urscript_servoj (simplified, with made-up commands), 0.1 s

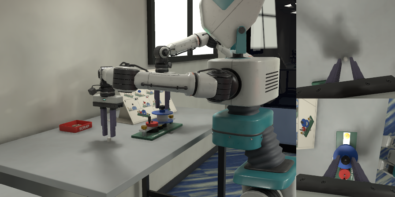R joints 127 9 -118 88 -51 75 154, 448 -19 117, 0 0 -100, -100 0 0, 43. L joints 99 44 -98 83 -84 89 -47, 534 269 35, 0 0 -100, 100 8 0, 32. Torso joints 289. Base. Camera -409 1271 394, 58 -80 -15, -81 -59 -2
right: servoj([2.2243, 0.1608, -2.0670, 1.5274, -0.8859, 1.3003, 2.6793])
right: rq_move(169)
left: servoj([1.7229, 0.7644, -1.7081, 1.4450, -1.4585, 1.5474, -0.8142])
left: rq_move(192)
set_torso([0.289])
set_base([0.000, 0.000, 0.0000])

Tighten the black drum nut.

right: servoj([2.1902, 0.1797, -2.0253, 1.5283, -0.9307, 1.3268, 2.4475])
set_base([0.000, 0.000, 0.0001])
